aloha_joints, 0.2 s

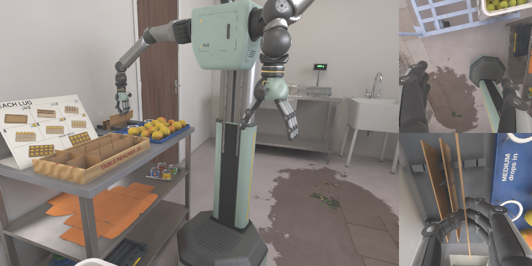R joints 71 109 -123 76 -39 15 -42, 97 -772 113, 1 -4 -100, -26 96 -4, 0, tips 0 -9 144, 23 7 146, 0 7 147, -23 7 146. L joints -44 131 16 120 -47 9 -125, 431 364 256, 0 0 -100, 0 -100 0, 126, tips 0 76 145, 23 -74 147, 0 -74 147, -23 -74 147. Torso joints 888. Base. Camera 1071 576 421, -79 -56 -27, -58 81 2
[-0.764, 2.284, 0.288, 2.096, -0.816, 0.156, -2.175, 1.00, 0.000, 0.076, 0.145, 0.023, -0.074, 0.147, 0.000, -0.074, 0.147, -0.023, -0.074, 0.147, 1.235, 1.899, -2.147, 1.318, -0.679, 0.270, -0.734, 0.00, 0.000, -0.009, 0.144, 0.023, 0.007, 0.146, 0.000, 0.007, 0.147, -0.023, 0.007, 0.146, 0.888, 0.000, 0.000, 0.000]

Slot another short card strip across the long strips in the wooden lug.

[-0.766, 2.286, 0.289, 2.093, -0.815, 0.157, -2.175, 1.00, 0.000, 0.076, 0.145, 0.023, -0.074, 0.147, 0.000, -0.074, 0.147, -0.023, -0.074, 0.147, 1.200, 1.967, -1.967, 1.423, -0.829, 0.203, -0.799, 0.00, 0.000, 0.007, 0.136, 0.023, -0.003, 0.142, 0.000, -0.003, 0.142, -0.023, -0.002, 0.142, 0.888, 0.000, 0.000, 0.000]
